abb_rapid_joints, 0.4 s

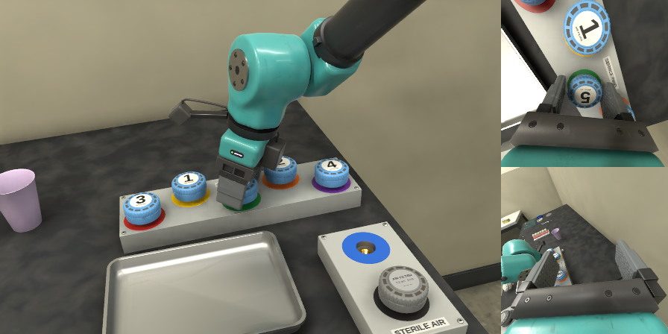R joints 0 7 142 7 -52 161, 522 -341 307, 99 -5 -15, -6 -99 -8, 94. L joints -29 62 83 -38 35 -137, 720 -102 59, 26 -7 -96, -26 -97 0, 59. Camera 624 459 442, 12 -84 -53, -99 -10 -6
T_ROB_R: MoveAbsJ [0.3,6.7,141.8,6.9,-51.7,160.8], vmax, fine, tool0;
T_ROB_R: g_MoveTo 94.0;
T_ROB_L: MoveAbsJ [-28.6,62.0,83.3,-38.5,35.0,-137.2], vmax, fine, tool0;
T_ROB_L: g_MoveTo 58.6;

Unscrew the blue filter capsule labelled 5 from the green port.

T_ROB_R: MoveAbsJ [0.2,6.8,141.8,7.0,-51.7,160.7], vmax, fine, tool0;
T_ROB_L: MoveAbsJ [-29.2,62.6,83.2,-43.0,38.1,-117.6], vmax, fine, tool0;
T_ROB_L: g_MoveTo 41.1;
